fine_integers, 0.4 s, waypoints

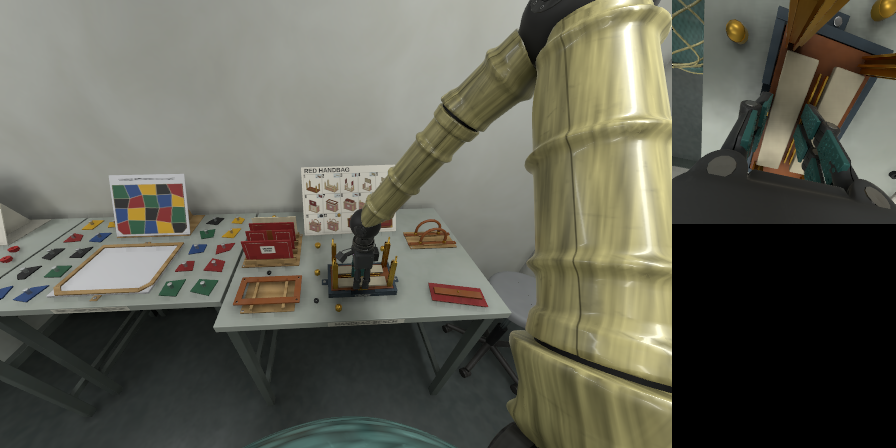R 597 -231 50, 1 0 -100, 98 -21 0, 41. Base. Camera 134 -23 648, 78 -21 -59, -26 -97 0
59658,-23108,4972,24405,19770,100,4085,0,0,0

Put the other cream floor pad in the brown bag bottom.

60442,-23272,5834,24406,19811,128,4091,12,1,1
